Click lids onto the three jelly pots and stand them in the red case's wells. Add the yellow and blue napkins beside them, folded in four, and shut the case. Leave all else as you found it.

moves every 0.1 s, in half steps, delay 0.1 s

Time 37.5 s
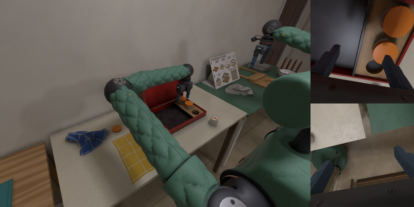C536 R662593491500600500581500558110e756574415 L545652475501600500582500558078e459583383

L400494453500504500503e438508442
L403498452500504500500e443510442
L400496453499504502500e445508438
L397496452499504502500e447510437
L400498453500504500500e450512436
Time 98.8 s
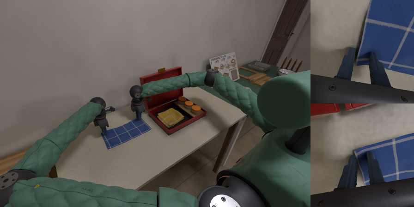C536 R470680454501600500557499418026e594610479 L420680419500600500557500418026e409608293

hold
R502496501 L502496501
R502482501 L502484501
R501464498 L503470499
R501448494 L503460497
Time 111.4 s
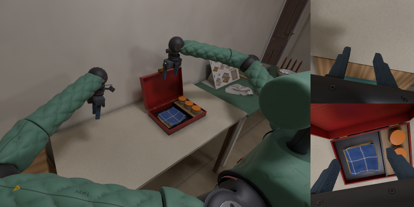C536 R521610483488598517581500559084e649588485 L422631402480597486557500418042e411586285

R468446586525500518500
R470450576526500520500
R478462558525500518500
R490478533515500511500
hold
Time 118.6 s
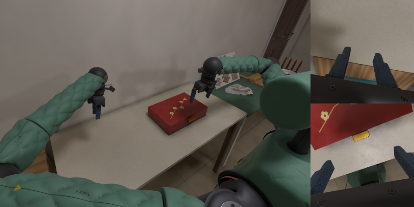C536 R563624434491598516588500547110e678591481 L422631402480597486557500418042e411586286

hold
R501500498
hold
hold
hold
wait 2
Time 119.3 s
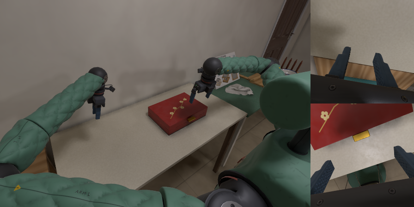C536 R563624434491598516588500547110e678591481 L422631402480597486557500418042e411586285

hold
hold
hold
hold
hold
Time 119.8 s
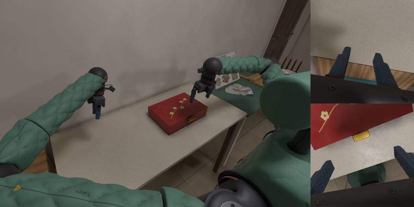C536 R563624434491598516588500547110e678591481 L422631402480597486557500418042e411586285

done
